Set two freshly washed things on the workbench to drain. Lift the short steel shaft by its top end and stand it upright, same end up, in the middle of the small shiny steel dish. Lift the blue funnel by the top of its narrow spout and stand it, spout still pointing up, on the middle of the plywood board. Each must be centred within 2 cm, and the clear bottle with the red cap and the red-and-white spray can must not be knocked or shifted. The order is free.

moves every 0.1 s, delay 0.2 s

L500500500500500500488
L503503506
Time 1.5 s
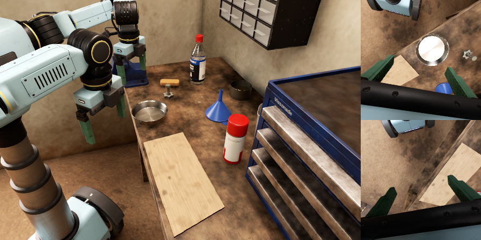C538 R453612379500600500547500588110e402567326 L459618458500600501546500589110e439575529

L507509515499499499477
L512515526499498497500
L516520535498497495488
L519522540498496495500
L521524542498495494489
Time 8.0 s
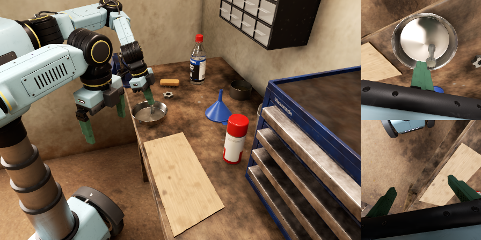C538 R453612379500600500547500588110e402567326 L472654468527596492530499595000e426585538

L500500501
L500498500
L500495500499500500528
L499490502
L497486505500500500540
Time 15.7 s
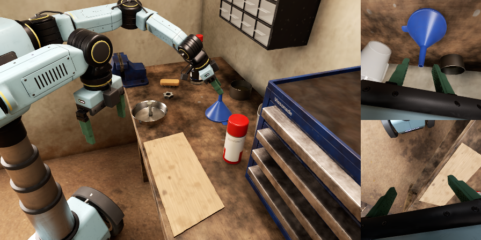C538 R453612379500600500547500588110e402567326 L543646477557582503496500600050e452580515

L505507500
hold
hold
L500500500500500500460
L500500500500500500460
L500500500500500500460
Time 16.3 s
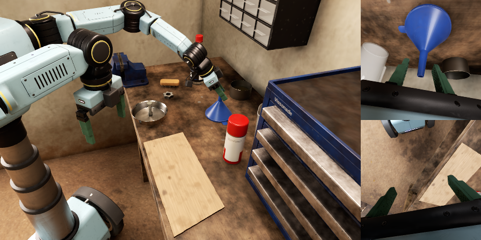C538 R453612379500600500547500588110e402567326 L545650477558582503496500600050e454581513

L500500500500500500464
hold
hold
hold
hold
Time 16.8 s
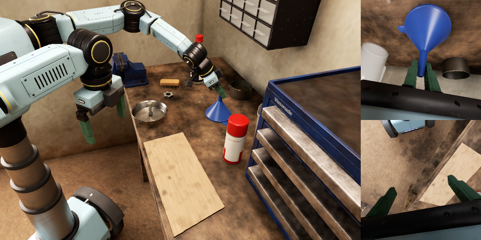C538 R453612379500600500547500588110e402567326 L545650477558582503496500600015e454581513

L499491499
L497483496
L491479488500501500500
L484481479500503500500
L476487469500507500500
L470493461500512500500
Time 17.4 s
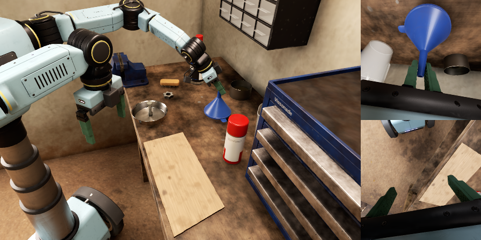C538 R453612379500600500547500588110e402567326 L543643473558582502497500600015e453579514

L469497458500515500500
L470499459500517500500e499497501
L473501461500518501500e501495498
L476500462500519501500
L478501463500518500500
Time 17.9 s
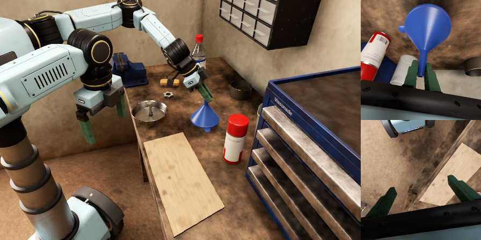C538 R453612379500600500547500588110e402567326 L526641450556582485525500597015e451577516

L479500463500518500500
L481500463500518500500
L482500461500518500500
L484500460500518500500
L484500458500518501500
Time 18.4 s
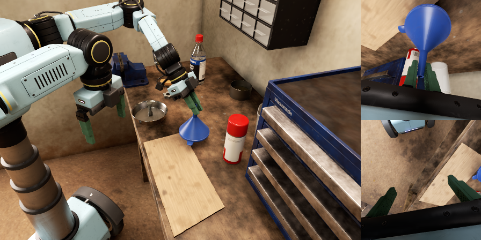C538 R453612379500600500547500588110e402567326 L515641430548582468556500583015e455577511

L485500456500518501500e513496476
L486500453500518500500e514494471
L487500452499516500500
L488502454499513500500
L489505460500509500500
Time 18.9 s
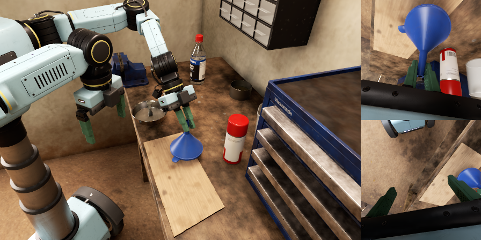C538 R453612379500600500547500588110e402567326 L507641405534582454580500560015e462575497

L491509467500505500500
L494513478
L497515488
L499514495
L500510499
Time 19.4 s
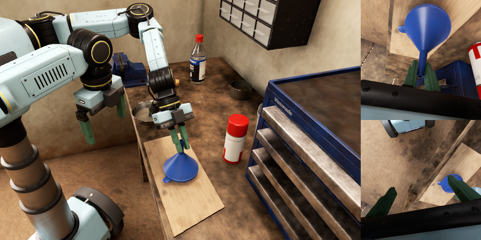C538 R453612379500600500547500588110e402567326 L503646390529582451585501553015e465577486

L500505501
hold
hold
L501501501501500500534
hold
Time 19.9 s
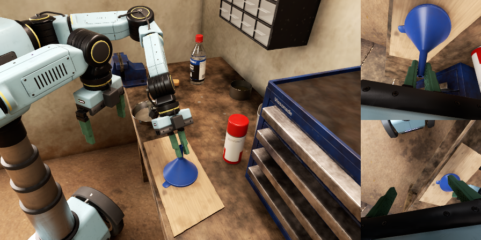C538 R453612379500600500547500588110e402567326 L503649389530582451585501553015e466579484

hold
hold
hold
hold
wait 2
L500499500
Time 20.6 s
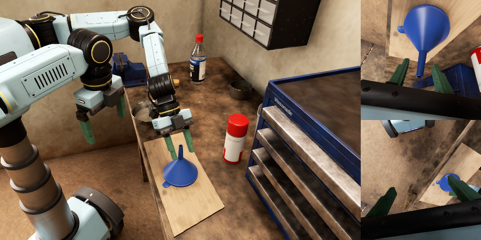C538 R453612379500600500547500588110e402567326 L503649390530582452585500553049e466579484

L500496500
L499492500500500500507
L497483504
L495473508499500500525
L493464511e494481517
L492460512500501500540
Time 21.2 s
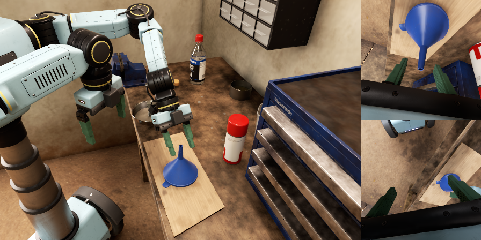C538 R453612379500600500547500588110e402567326 L502642391530582451585500553070e465576487

L493464510
L495472508
L498485505
L499496501
hold
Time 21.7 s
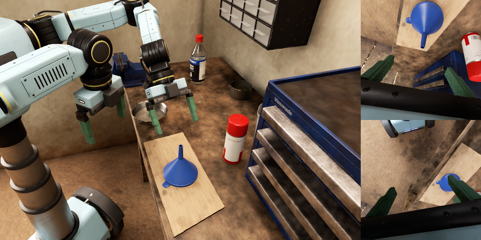C538 R453612379500600500547500588110e402567326 L499626396530582451585500552110e462569494

hold
hold
hold
hold
hold
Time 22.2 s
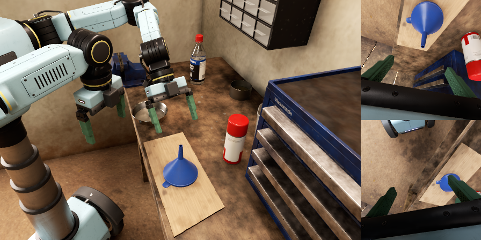C538 R453612379500600500547500588110e402567326 L499625396529582451585500552110e462569494

hold
hold
hold
hold
hold
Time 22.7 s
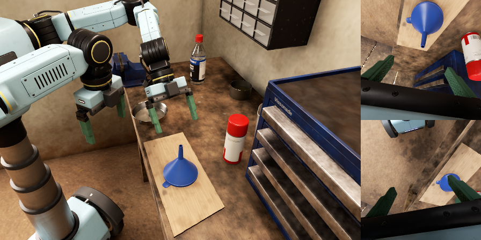C538 R453612379500600500547500588110e402567326 L499625396529582451585500552110e462569494

done
